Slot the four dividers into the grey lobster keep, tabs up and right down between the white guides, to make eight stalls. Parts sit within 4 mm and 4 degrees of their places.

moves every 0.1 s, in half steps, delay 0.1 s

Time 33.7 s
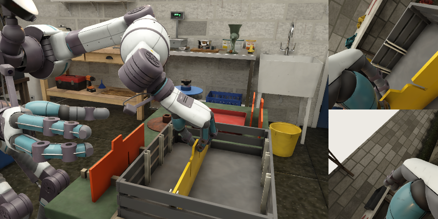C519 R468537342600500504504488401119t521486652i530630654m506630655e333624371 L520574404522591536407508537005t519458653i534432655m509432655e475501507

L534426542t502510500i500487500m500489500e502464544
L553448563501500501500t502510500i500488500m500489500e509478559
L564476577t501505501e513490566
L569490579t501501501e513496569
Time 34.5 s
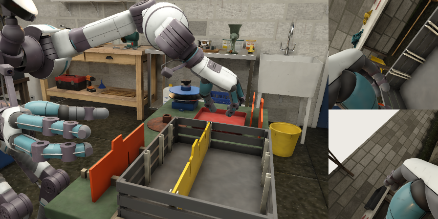C519 R468537342600500504504488401119t521486652i530630654m506630655e333624371 L542560431521590538407506537028t521467653i534418655m509418655e478494530

L567502580e508510558
L567502580503498500500e502504555
L567502580e503508548
L567502577e503512548
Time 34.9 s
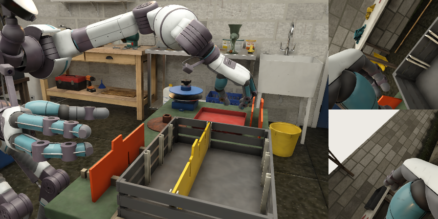C519 R468537342600500504504488401119t521486652i530630654m506630655e333624371 L557560448521590539407506536028t521466653i534418655m509418655e479495543

L567502580e502512549
L567500580503500500500e500512545
L567502580e500514542
L569502579e500516540
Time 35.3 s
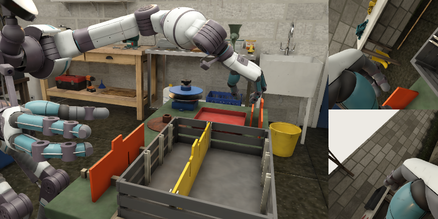C519 R468537342600500504504488401119t521486652i530630654m506630655e333623371 L573560467521589541407505536028t521466653i534418655m509418655e480499555

L569502579e499512535
L567500580e502514530
L567498580501500499500e500514528
L567502580e502518524
